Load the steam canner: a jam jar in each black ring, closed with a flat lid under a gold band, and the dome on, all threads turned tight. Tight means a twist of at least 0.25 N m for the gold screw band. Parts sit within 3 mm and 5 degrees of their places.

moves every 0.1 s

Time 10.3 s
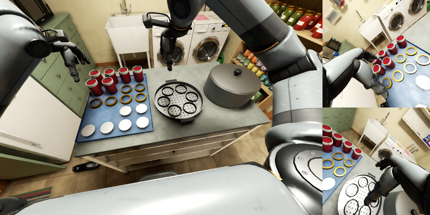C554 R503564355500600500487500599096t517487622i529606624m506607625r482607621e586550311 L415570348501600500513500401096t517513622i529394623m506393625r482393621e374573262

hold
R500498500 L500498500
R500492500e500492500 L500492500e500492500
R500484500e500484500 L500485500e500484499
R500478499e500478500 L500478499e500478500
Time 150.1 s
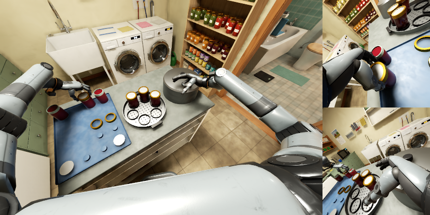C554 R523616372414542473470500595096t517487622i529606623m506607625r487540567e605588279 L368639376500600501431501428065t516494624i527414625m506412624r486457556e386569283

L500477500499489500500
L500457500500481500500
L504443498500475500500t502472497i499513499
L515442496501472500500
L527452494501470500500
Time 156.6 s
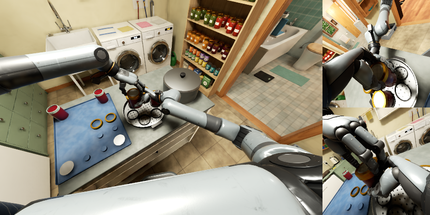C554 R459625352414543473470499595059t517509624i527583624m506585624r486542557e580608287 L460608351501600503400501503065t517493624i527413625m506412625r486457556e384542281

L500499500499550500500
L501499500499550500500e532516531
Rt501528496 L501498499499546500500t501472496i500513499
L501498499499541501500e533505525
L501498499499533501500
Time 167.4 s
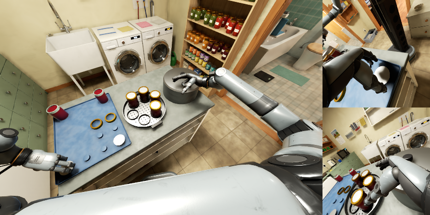C554 R523616372414542473470500595096t517487622i529606623m506607625r487540567e606587280 L375653272501600500400501507081t517502624i528406625m506405625r487460567e369536227

L500509501499500500500
L500517502
L499518501
L499513500
L500510500
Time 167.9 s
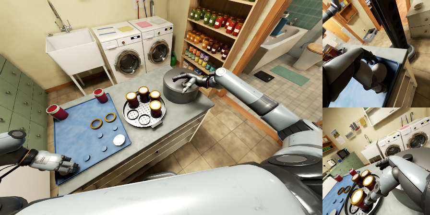C554 R523616372414542473470500595096t517487622i529606623m506607625r487540567e606586279 L375659272501600499400501507081t517502624i528406625m506405625r487460567e367540230

L500508500
hold
L500502500
L500501500
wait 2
L500502500
L500503500
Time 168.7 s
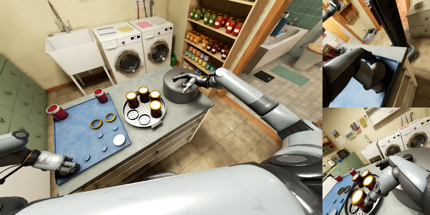C554 R523616372414542473470500595096t517487622i529606623m506607625r487540567e606587280 L375661273502600500400502507080t517502624i528406625m506405624r487460567e367542231

hold
hold
L500498500
L500495500t500499500
L500495500
hold
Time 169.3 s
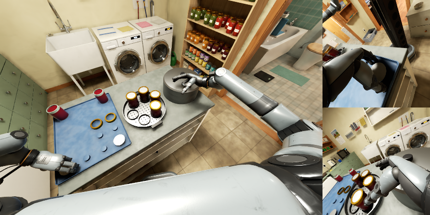C554 R523616372414542473470500595096t517487622i529606623m506607625r487540567e606587280 L375660272501600499400501507080t517501624i528406625m506405625r487460567e367541231

hold
Lt500501500
Lt500498500i500503500m500503500
Lt500496500
hold
Lt500496500i500503500m500503500
Lt501496500
Li500503500m500503500
Lt501497500i500503500m500503500
Lt500497500
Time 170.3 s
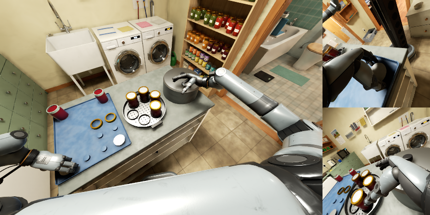C554 R523616372414542473470500595096t517487622i529606623m506607625r487540567e606586280 L375660273501600500400501507066t518493624i527412625m506411625r487460567e367541231

Lt500497500i500503500m500503500
Li500503500
Lt500498500m500502500
Lt500497500i500503500m500502500
Lm500502500
L499498502500499500500m500503500
L493490511500494500500t501496500i500503500
L486480523500488500500
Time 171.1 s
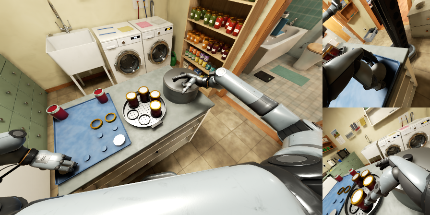C554 R523616372414542473470500595096t517487622i529606623m506607625r487540567e606587280 L374658275501600500400501503061t518492624i527415625m506415625r487460567e367540230

L478476536500482500500m500503500
L472477546500477500500
L469479550500474500500e499503513
L468479552501473500500
L469479552501473500500
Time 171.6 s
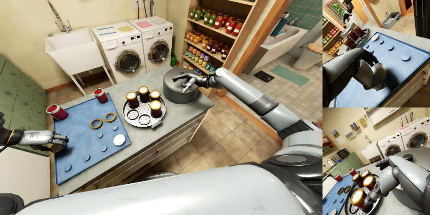C554 R523616372414542473470500595096t517487622i529606623m506607625r487540567e606587280 L360646299501600500408501462060t519492624i527415625m506415625r487460567e367541235

L469479550500473501500
L469479551500473501500
L469480552501473501500
L468482553501473501500
L468484552501473501500e503508529
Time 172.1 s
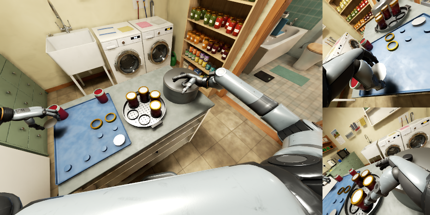C554 R523616372414542473470500595096t517487622i529606623m506607625r487540567e606587280 L343635327502600500438501422060t519492624i527415625m506415625r487460567e367546246

L468489552501473501500e506510534
L470492550501475502500e507515535
L476496539500480502500e508515530
L483499527500486501500
L491500514501493501500
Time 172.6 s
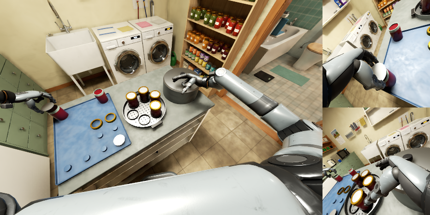C554 R523616372414542473470500595096t517487622i529606623m506607625r487540567e606587279 L330631350501600500474501403060t519492624i527415625m506415625r487460567e372553263

hold
hold
L500501499500500501500
hold
hold
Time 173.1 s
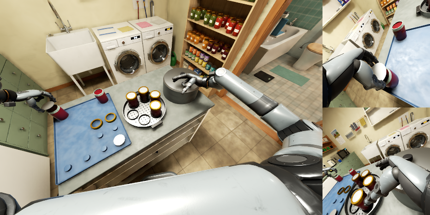C554 R523616372414542473470500595096t517487622i529606623m506607625r487540567e606587280 L329631352500600501476501403060t519492624i527415625m506415625r487460567e372553264

hold
hold
L499511500
L499521501500500499500
L500521501
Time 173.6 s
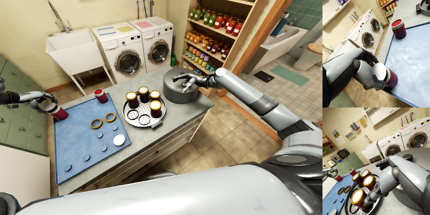C554 R523616372414542473470500595096t517487622i529606623m506607625r487540567e606587280 L329635352501600501476501403060t519492624i527415625m506415625r487460567e373557266

L500514500
L500506499
L500501499
hold
hold
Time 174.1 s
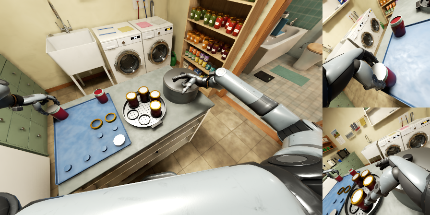C554 R523616372414542473470500595096t517487622i529606623m506607625r487540567e606587280 L329639352501600501476501403060t519492624i527416625m506415625r487460567e374560268

hold
hold
Lt499505500i500497500m500497500
hold
Lt499506500
Li500497500m500497500
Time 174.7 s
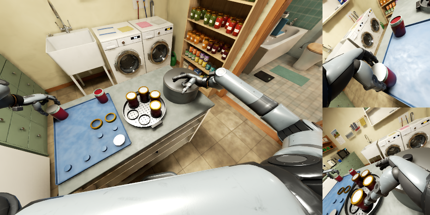C554 R523616372414542473470500595096t517487622i529606623m506607625r487540567e606587280 L329639352501600501476501403070t518498624i527412625m506412625r487460567e374559267

hold
Lt500502500i500497500m500497500
hold
Li500498500m500498500
Li500498500m500498500
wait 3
L506486499500498500500t499504500i500495500m500495500
L513475498500495500500
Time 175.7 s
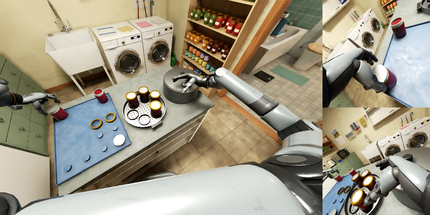C554 R523616372414542473470500595096t517487622i529606623m506607625r487540567e606587279 L330635352501600501478501402081t517502624i528405625m506405625r487460567e373557265

L525479493500493500500
L537489490500491500500
L542497489500491500500
L542505490500491500500
L541510491499491500500
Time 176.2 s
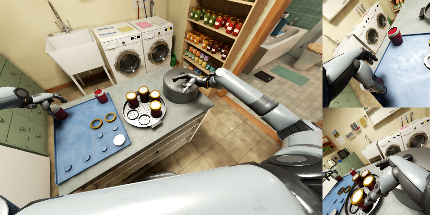C554 R523616372414542473470500595096t517487622i529606623m506607625r487540567e606587280 L349633346500600500495500400085t517504624i528403625m506403625r487460567e368541249

L538512492500492499500e501488492
L533512493500494499500e500495494
L530513494500494499500e498505492
L528514493500493500500e497511491
L532517492501493500500e496516490
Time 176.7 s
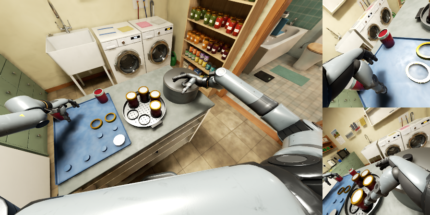C554 R523616372414542473470500595096t517487622i529606623m506607625r487540567e606586280 L367639342500600500507500400085t517504624i528403625m506403625r487460567e368540244

L538520491501492500500e496520492
L542523490500490500500e497519497
L544523491500489500500e498519503
L540521492501490500500e499519506
L531517493501493500500e500514507
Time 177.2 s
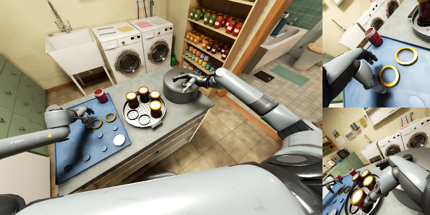C554 R523616372414542473470500595096t517487622i529606623m506607625r487540567e606587280 L388651336500600500525500403085t517504624i528403625m506403625r487460567e366551243

L519511495500496500500
hold
hold
hold
L500500500
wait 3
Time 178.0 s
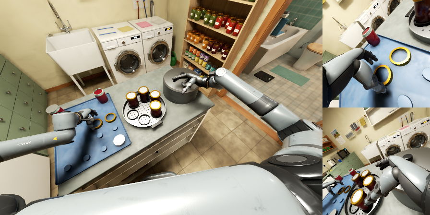C554 R523616372414542473470500595096t517487622i529606623m506607625r487540567e606587280 L392653335500600500527500404085t517504624i528403625m506403625r487460567e366553245

L501509500500500499500
L501517500
L501518499500500499500
L500513500
L501508499
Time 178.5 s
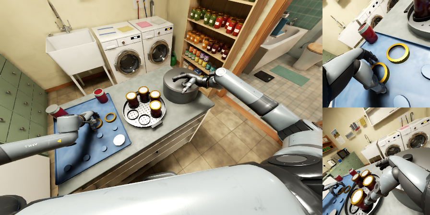C554 R523616372414542473470500595096t517487622i529606623m506607625r487540567e606587280 L392660335501600500527499404085t517504624i528403625m506403625r487460567e367557246

hold
hold
L500499500
Lt500498500i500502500m500502500
Lt500493500i499508500m500508500
Lt500489500i499511500m500511500
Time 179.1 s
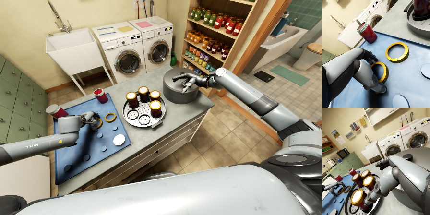C554 R523616372414542473470500595096t517487622i529606623m506607625r487540567e606587280 L392660335501600500527500404079t517501624i528407625m506406625r487460567e367558246

Lt500490500i499511500m500511500
Lt500496500i500504500m500505500
Lt500495500i500501500m500502499
Lt501482500i500506500m500507499r500500497
Lt502470497i499512499m500513497
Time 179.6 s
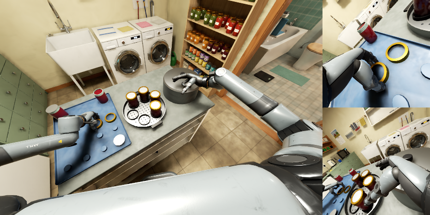C554 R523616372414542473470500595096t517487622i529606623m506607625r487540567e606587280 L392660335501600500527500404067t517495624i527413625m506412625r487460566e367558246

L499498500500499500500t502468496i499515499m500515497r500500497
L492487502500493500500t502467495i499517499m500518497r500500497
L483475504500484500500r500500497
L470468508500472500500r500500497
L460466510500462500500r500500497
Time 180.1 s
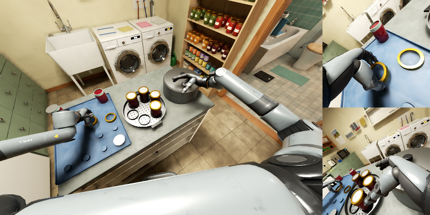C554 R523616372414542473470500595096t517487622i529606623m506607625r487540567e606587280 L384651337502600500550500413064t517494624i527414625m506412624r487460561e367553245

L454466511500457501500t502469496i499516499m500517497
L452467512500456501500t502470496i499515499r500499498
L451469513500455501500e505498523
L450472513499455501500t502471497m500516498r500499498
L448477513499455501500t502472497i499514499r500499499
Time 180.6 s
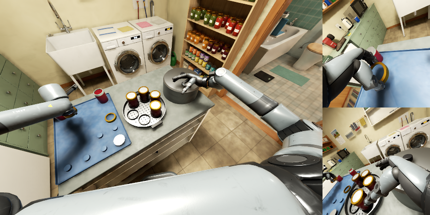C554 R523616372414542473470500595096t517487622i529606623m506607625r487540567e606587280 L359634344501600501597499477065t517494624i527414625m506412624r487459558e368551254

L448484513499455501500r500499499
L453491512499461501500r500499499
L459497510500467501500
L464499508500471501500
L470499507500476501500
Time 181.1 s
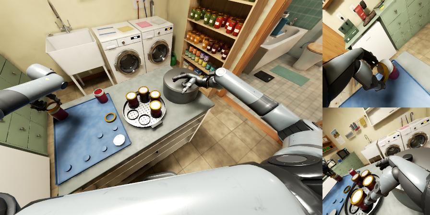C554 R523616372414542473470500595096t517487622i529606623m506607625r487540567e606586280 L335630350501600500589499545065t517494624i527414625m506413625r486458556e378560274

L478499506500482501500
L489500503
hold
hold
L499500499500499501500
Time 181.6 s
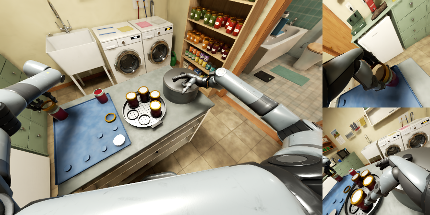C554 R523616372414542473470500595096t517487622i529606623m506607625r487540567e606587280 L329630352500600500581500558065t517494624i527414625m506413625r486458556e387565285

hold
hold
L501500500
hold
hold
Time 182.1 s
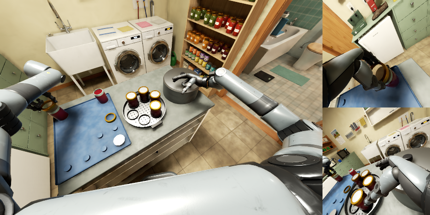C554 R523616372414542473470500595096t517487622i529606623m506607625r487540567e606587280 L329630352500600500581500559065t517494624i527414625m506413625r486458556e386565284

hold
L499510500
L498519501
L498519501
L498513500
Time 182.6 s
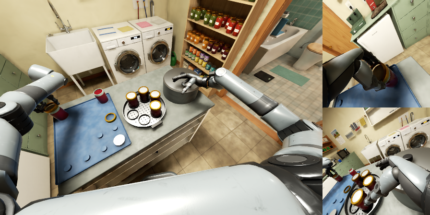C554 R523616372414542473470500595096t517487622i529606623m506607625r487540567e606587280 L328636352500600500581500559065t517494624i527414625m506413625r486458556e391569287

L499508500
L500506500
hold
hold
hold
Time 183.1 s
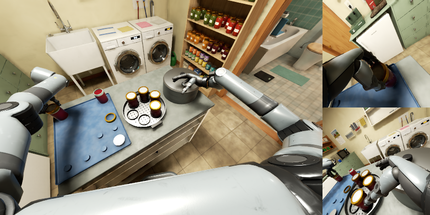C554 R523616372414542473470500595096t517487622i529606623m506607625r487540567e605587280 L328638352500600500581500559065t517494624i527414625m506413625r486458556e393571289

L500503499499509500500
L500503500499518500500
L499503500500526500500
L499503500500534500500
L500503500499542500500
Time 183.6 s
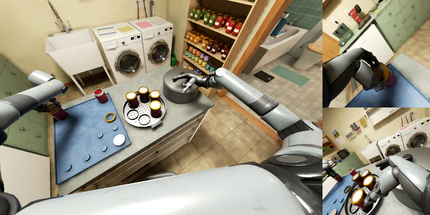C554 R523616372414542473470500595096t517487622i529606623m506607625r487540567e605587280 L328638353500600500597500526065t517495624i527415625m506413625r486458556e378566275

L500503501499547500500
L500503500500549500500
L500503500500550500500
L500503500499550500500e490485474
L501503500499549499500
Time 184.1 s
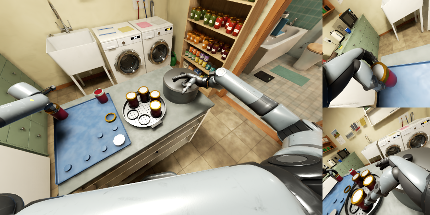C554 R523616372414542473470500595096t517487622i529606623m506607625r487540567e605587280 L328638353499600499580500440065t517495624i527415625m506413625r486458556e369557256

L501503500500541499500
L500503499501533500500
L500503499500528500500
L499503500499527500500
L500503500499527500500
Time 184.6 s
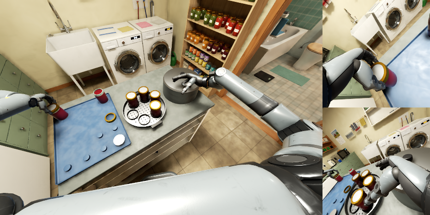C554 R523616372414542473470500595096t517487622i529606623m506607625r487540567e605586280 L328638353499600500530500405065t517495624i527415625m506413625r486458556e368555254

L501503500500527500500e502517505
L501503501500527499500e504526509
L501503500499526499500e507528513
L501503499499524499500
L502503499499517499500
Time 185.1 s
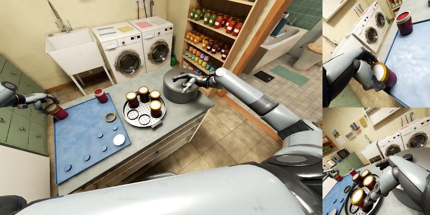C554 R523616372414542473470500595096t517487622i529606623m506607625r487540567e606586280 L328638353499600501483500401065t517495624i527415625m506413625r486458556e371566260

L502503499500508499500
L502503499500503500500
hold
hold
L512494501499495500500
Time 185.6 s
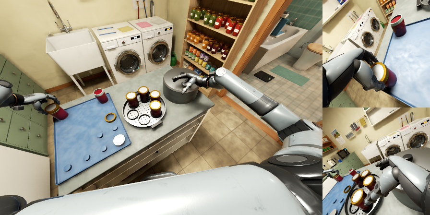C554 R523616372414542473470500595096t517487622i529606623m506607625r487540567e606586280 L328638353499600501476501403065t516494624i527415625m506413625r486458556e372567261

L526486501499490500500
L537483500500486500500
L543483499501483500500
L547485500501482500500
L548486502501482499500
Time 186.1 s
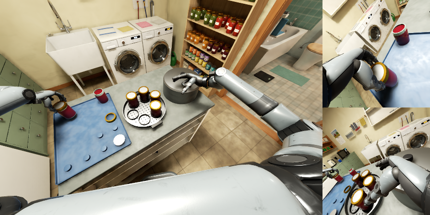C554 R523616372414542473470500595096t517487622i529606623m506607625r487540567e606586280 L347632352498600500502500400065t517495624i527415625m506413625r486458556e367553246

L547487502501482499500
L551488502500481499500
L556487501500478499500
L560484502501476500500
L562484502501475500500
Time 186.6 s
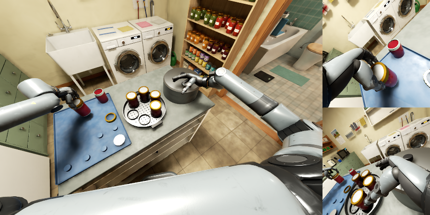C554 R523616372414542473470500595096t517487622i529606623m506607625r487540567e606586280 L376626352499600499540500408065t516494624i527415625m506413625r486458556e367552244

R492501497 L562484502501475500500t503471496
R477504492 L562485502501475500500
R464505488 L561485502500475500500
R458505485 L562486502499475500500
R456506484 L562486502499475500500t502473497i499513499m500514497
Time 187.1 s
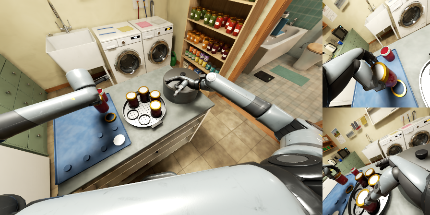C554 R510618368414542473470500595096t517487622i529606623m506607625r487540567e605587281 L409618352500600501577501436065t517494623i527415625m506413625r486458556e373565263

R456506484500500500500 L564486501499475499500t502474498i499512500m500513498e535516557
R456505485 L563485501499476499500t502475498i499511500e539498557
R457506485 L562485502499477500500t502476498e541475556
R458507485 L560486502499477500500t502475498e545456553
R458506484 L558485501500476500500t502474498i499512499e550448547
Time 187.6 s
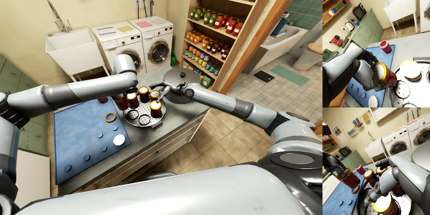C554 R485622360414542472469500595096t517487622i529606623m506607625r487540567e599588289 L442612352500600500597500476065t518495624i527414625m506413625r486458556e394560291

R460504485e479524503 L552486500500479500500e549457535
R466504487 L540488500499484500500t501473497m500514498e539473522
R476503492 L524492500499490500500t501472497i499512499e526484512
R488502496 L509496499i499513499e512491505
L501498499500499499500t502472497
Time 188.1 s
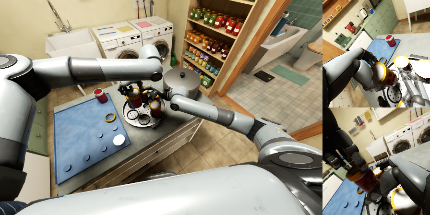C554 R470623355414542472469500595096t517487622i529606623m506607625r487540567e589599289 L460607352499600500600501502065t517495624i527415625m506413625r486458556e411546302

hold
hold
hold
hold
hold
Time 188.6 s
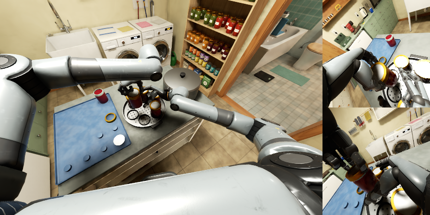C554 R470624355414542472470500595096t517487622i529606623m506607625r487540567e589599289 L460607352500600500600500502065t517495624i527415625m506413625r486458556e411547302

R487500495501500500500t500501500i500499500m500499500
R475501490t500506502i499494501m500493500
R474501490501500501500t500512502i499489501m500488500
R481501493t500514502i499486501m500488500
R490501496t500511500i499488500m500488500
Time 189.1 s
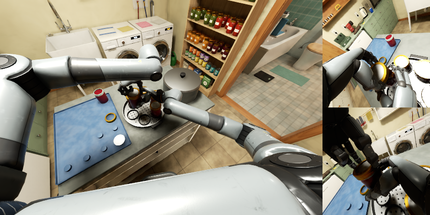C554 R460624352413542473469499595080t517498624i528594625m506596625r487540567e582607287 L460608352500600500600500502065t517495624i527415625m506413625r486458556e412547302

Rt500509499i499489500m500488500
Rt499509499i499490500m500488500
Rt499505500i500495500m500495500
Rt500506500i500499500m500498500
Rt501519499i500493499m500493498r500500498
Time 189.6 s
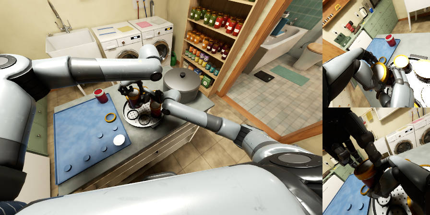C554 R459625352413542473470499595062t517506624i527584625m506585625r487540567e580607287 L460607352500600500600500502065t517495624i527415625m506413625r486458556e411547302

Rt502530496i499487499m500487497r500500497
Rt502532495i499485499m500485497r500500497
Rt502533494i499482498m500482497r500500497
Rr500500497
Rr500500497 L500498499500502500500t502473498i500512500
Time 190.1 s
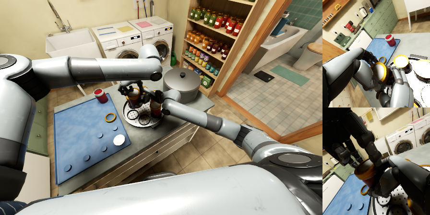C554 R459625352413542473470498595059t517509623i527584625m506585624r487540562e580607287 L460607352500600500600500502065t517495624i527415625m506413625r486458556e411547302

Rr500500497 L500498500500509500500e498488498
Rt503531495i499483498m500483497 L500498500500518501500e497477496
Rt503530495i499484498r500501497 L501498499501527501500t502471497i500513499
Rt503529495m500484497 L501498499501534500500t502467496i499514499m499515497e480488488
Rt502528496i499485499 L500498499500542500500i499515499m500516497
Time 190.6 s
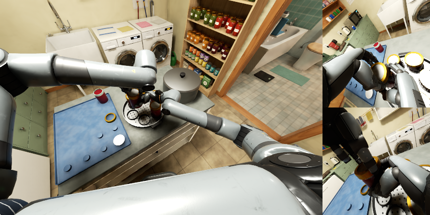C554 R459625352413542473470499595059t517509624i527584625m506585624r487541557e580607287 L460608352500600500590500457065t517495624i527415625m506413625r486458556e406539299

Rr500501499 L500499499500547500500t502466496i499515499e469491479
Rt502527496m500485497 L500499499500550500500i499514499
L500498499501550500500e465495470
L500499499501550500500
L500499499501550500500e471498468
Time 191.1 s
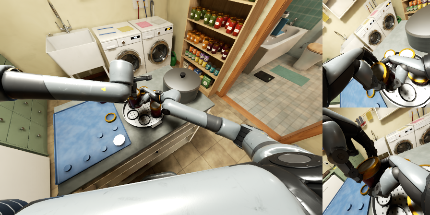C554 R459625352413542473470499595059t517509624i527584625m506585624r487542557e580607287 L461608352500600500520501402064t517495624i527415625m506413625r486458556e389536286

L500499499501550500500
Rt502528496m500484497r500501500 L500499499501550500500e481495473
L500499499501545500500
L500499499501541500500
L500499500500538499500t501466495i500515499
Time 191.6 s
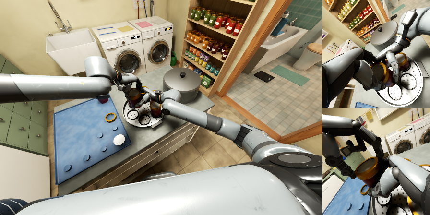C554 R459625352413542473470499595059t517509624i527584625m506585624r486543557e581607287 L461608351499600502439501420064t517494624i527415625m506413625r486458556e381533274

L499498501500534499500
L499498501500531500500
Rt503529495i499484498 L499499500500532500500e501516509
L500499500500536500500e498533511
L499500499500540500500
